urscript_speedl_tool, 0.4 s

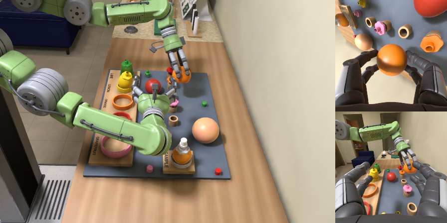R -10 542 762, -2 0 100, 100 0 2, 95, tips 19 -55 147, 18 55 146, -18 55 146, -18 -55 147. L 93 616 946, 36 78 -51, -2 56 83, 57, tips 19 38 147, 18 -36 147, -18 -33 146, -18 36 146. Base. Camera 1604, 4 65 76, 100 -6 0

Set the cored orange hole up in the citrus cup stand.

speedl(in_tool([0.000, 0.000, 0.000, 0.00, 0.00, 0.00]), a=5) # right
rq_move(64) # right
set_thumb([0.000, 0.000, 0.000]) # right
set_index([0.000, 0.000, 0.000]) # right
set_middle([0.000, 0.000, 0.000]) # right
set_ring([0.000, 0.000, 0.000]) # right
speedl(in_tool([0.099, -0.120, -0.036, 0.89, 0.00, -0.31]), a=5) # left
rq_move(170) # left
set_thumb([0.000, 0.000, 0.000]) # left
set_index([0.000, 0.000, 0.000]) # left
set_middle([0.000, 0.000, 0.000]) # left
set_ring([0.000, 0.000, 0.000]) # left
set_base([0.000, 0.000, 0.000])
